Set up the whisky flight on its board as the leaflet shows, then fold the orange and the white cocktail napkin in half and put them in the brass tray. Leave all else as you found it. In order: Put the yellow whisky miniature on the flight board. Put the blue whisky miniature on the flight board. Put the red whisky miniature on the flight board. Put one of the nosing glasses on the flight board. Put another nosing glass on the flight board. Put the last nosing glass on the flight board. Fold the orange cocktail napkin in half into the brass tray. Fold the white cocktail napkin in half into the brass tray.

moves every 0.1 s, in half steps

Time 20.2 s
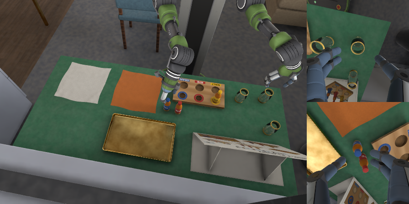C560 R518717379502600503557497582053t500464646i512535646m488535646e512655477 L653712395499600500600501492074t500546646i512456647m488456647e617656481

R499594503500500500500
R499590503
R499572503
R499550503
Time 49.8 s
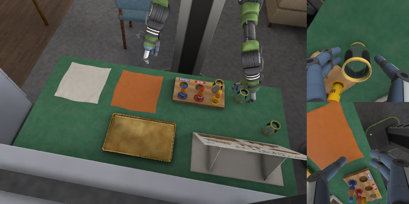C560 R497712437501600500549499587050t500466645i512533646m488533647e514645538 L620738394500600501550501414074t500546645i512455646m488455646e620655490

hold
L500498500
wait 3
Lt500495500i500505500m500505500
hold
Lt500495500i500505500m500505500
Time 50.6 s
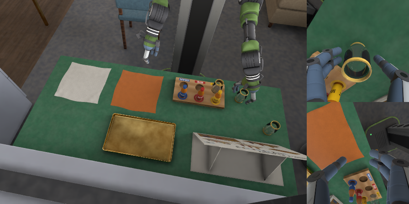C560 R497712437501600500549499587050t500466645i512533646m488533647e514645538 L620738394500600501550501414068t500543645i512458646m488458646e620655490

Lt500495500i500505500m500505500
Lt500495500i500505500m500505500
Lt500495500i500505500m500505500
Lt500495500i500505500m500505500
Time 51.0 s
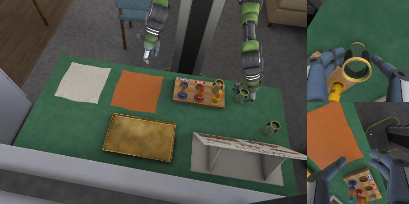C560 R497712437501600500549499587050t500466645i512533646m488533647e514645538 L620738394500600501550501414056t500537645i512464646m488464646e620655490

Lt500495500i500505500m500505500
Lt500495500i500505500m500505500
Lt500495500i500505500m500505500
Lt500501500i500499500m500501500
Lt500494499i500504499m500504499
Lt500488497i500509498m500509498
Lt500482495i500514497m500512497
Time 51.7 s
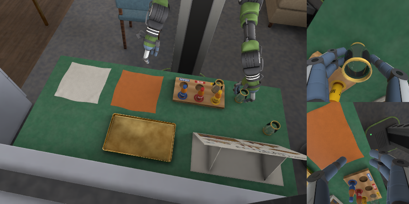C560 R497712437501600500549499587050t500466645i512533646m488533647e514645538 L620738394500600501550501414049t500533645i512467646m488468646e620655490

hold
Lt500484496i500514497m500513497
L500486500
L498466501
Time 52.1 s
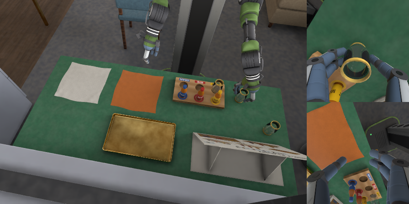C560 R497712437501600500549499587050t500466645i512533646m488533647e514645538 L620738394500600501550501414046t500531645i512467646m488468646e620655490

L489438504
L473410508
L449394515500502500500
L426392519
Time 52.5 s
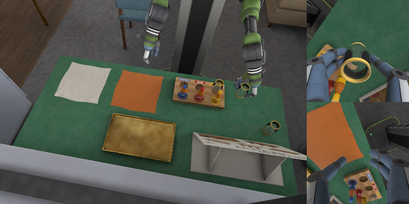C560 R497712437501600500549499587050t500466645i512533646m488533647e514645538 L617727394500600501550501414046t500531645i512467646m488468646e622654494

L407404522
L396416526
L384434530
L377454534
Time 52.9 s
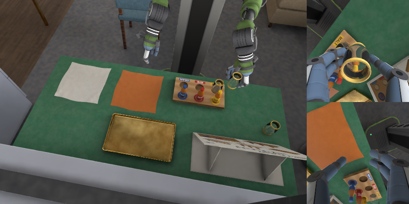C560 R497712437501600500549499587050t500466645i512533646m488533647e514645538 L601710398500600500549500413046t500531645i512467646m488468646e627654492

L372482537
L373512539
L384546542
L401576539
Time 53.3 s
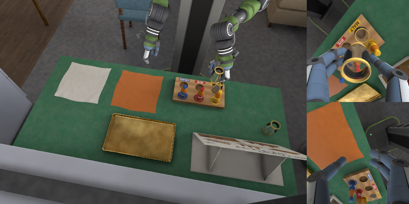C560 R497712437501600500549499587050t500466645i512533646m488533647e514645538 L577709406500600500549500413046t500531645i512467646m488468646e627656484

L425594535
L454600524
L477588515
L491566509
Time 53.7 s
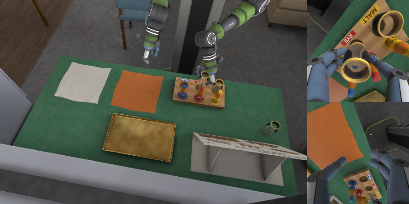C560 R497712437501600500549499587050t500466645i512533646m488533647e514645538 L567724410500600501549500413046t500531645i512467646m488468646e624656479

L497542504
hold
L500506500498500501500
hold
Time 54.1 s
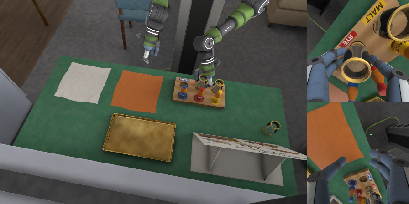C560 R497712437501600500549499587050t500466645i512533646m488533647e514645538 L566731411500600501550501413046t500531645i512467646m488468646e623656478

hold
hold
L501500502
L501504502
L500508500
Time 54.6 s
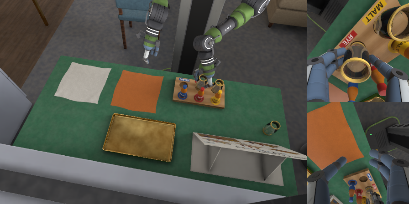C560 R497712437501600500549499587050t500466645i512533646m488533647e514645538 L566731411500600500549500413046t500531645i512467646m488468646e623656479

L500510500
L500512500
L501512502
L501512502
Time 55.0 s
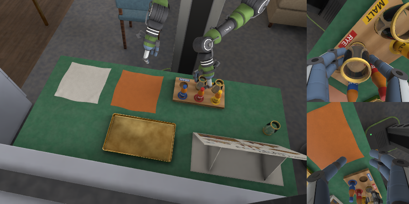C560 R497712437501600500549499587050t500466645i512533646m488533647e514645538 L566734411500600500549500413046t500531645i512467646m488468646e623656478

L501510502
L501510502
L501510502
L501512502
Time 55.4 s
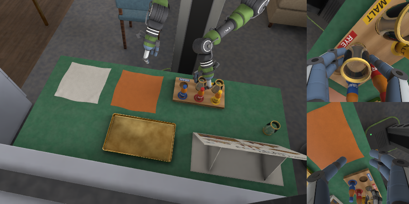C560 R497712437501600500549499587050t500466645i512533646m488533647e514645538 L566736411500600500549500413046t500531645i512467646m488468646e622656478

L500512500
L501498502
hold
L501498502
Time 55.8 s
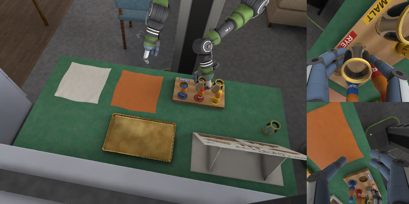C560 R497712437501600500549499587050t500466645i512533646m488533647e514645538 L566736411499600500549500413046t500531645i512467646m488469646e622656478

hold
hold
hold
Lt500486497i500513498m500512498
Lt500493499i500506499m500506499
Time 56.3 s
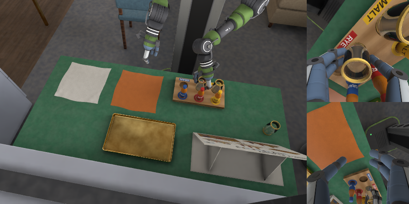C560 R497712437501600500549499587050t500466645i512533646m488533647e514645538 L566736411500600500549500413046t500531645i512467646m488468646e622656478

L501498502t500501500i500499500m500499500
L501496502t500502500i500498500m500498500
L501492502t500502500i500497500m500497500
L500478500t500503500i500497500m500496500
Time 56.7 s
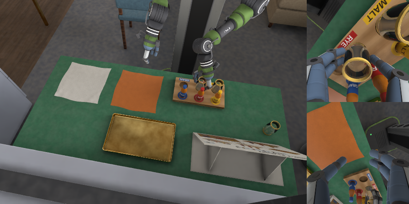C560 R497712437501600500549499587050t500466645i512533646m488533647e514645538 L566735411500600500549500413051t500534645i512465646m488466646e622656478

L500460500t500509500i500491500m500491500
L502438499t500512500i500491500m500490500
L506420499
L519410489
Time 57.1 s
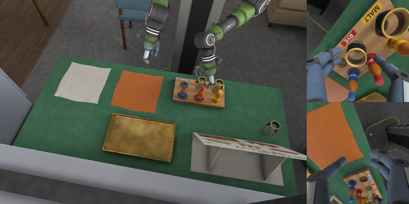C560 R497712437501600500549499587050t500466645i512533646m488533647e514645538 L566724410499600500549500413071t500545645i512456646m488457646e624656479

L537410477
L565428457503500501500t500501501
L587448438
L602474425
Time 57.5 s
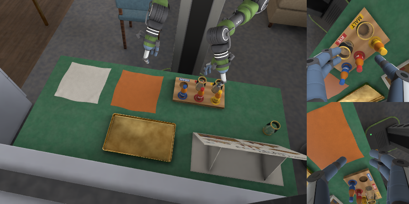C560 R497712437501600500549499587050t500466645i512533646m488533647e514645538 L578712402499600501549502413074t500546646i512456646m488456646e625656482

L606490420499500498500
L607502417
L609506416
L608508414
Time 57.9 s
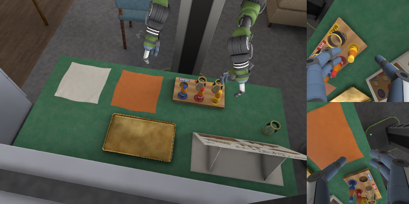C560 R497712437501600500549499587050t500466645i512533646m488533647e514645538 L594712389499600502549502413074t500546646i512456646m488456646e622656482

L609510416
L608510414
L609510416
L608510414
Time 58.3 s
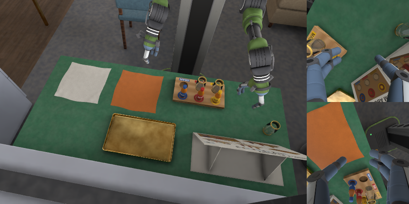C560 R497712437501600500549499587050t500466645i512533646m488533647e514645538 L615714373499600501549502413074t500546646i512456646m488456646e618656474

L609510416
L609510416
L607508417499498498500
L602508420
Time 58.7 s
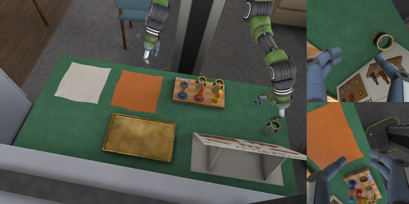C560 R497712437501600500549499587050t500466645i512533646m488533647e514645538 L634716358499600501550502413074t500546646i512456646m488456646e619655460

L592506428
L573506446
L552502462
L529500482
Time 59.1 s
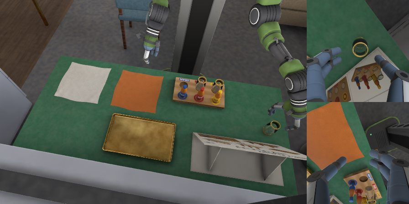C560 R497712437501600500549499587050t500466645i512533646m488533647e514645538 L646717348499600502550502413074t500546646i512456646m488456646e623652448

L512498493
hold
hold
hold
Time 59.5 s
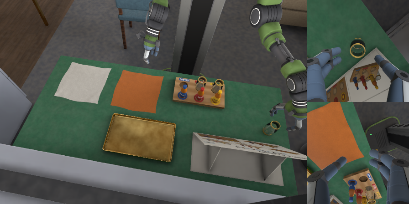C560 R497712437501600500549499587050t500466645i512533646m488533647e514645538 L647717347500600501550501413074t500546646i512456646m488456646e623652447

hold
L497514499
L495530498
L495556498498500501500
L496572500
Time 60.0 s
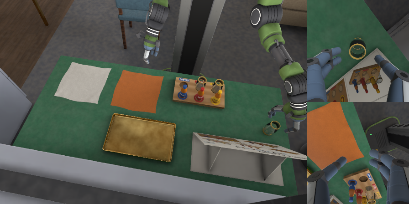C560 R497712437501600500549499587050t500466645i512533646m488533647e514645538 L647722347500600501550501413074t500546646i512456646m488456646e623652446

L497580502
L498574501
L498560501
L499542503
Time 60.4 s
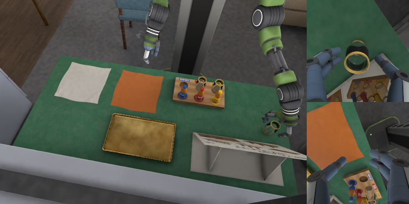C560 R497712437501600500549499587050t500466645i512533646m488533647e514645538 L646735347499600501550501413074t500546646i512456646m488456646e624650442

L499524503
L499508503
hold
hold
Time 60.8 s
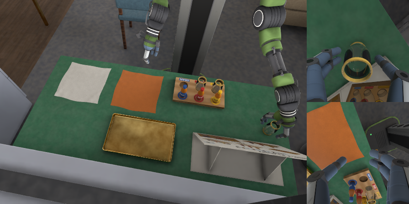C560 R497712437501600500549499587050t500466645i512533646m488533647e514645538 L646738347499600500550501413074t500546646i512456646m488456646e624650441

hold
Lt500497500i500505501m500505501
Lt500496500
Lt500496499i500505500m500505500
Lt500495500i500505500m500505500
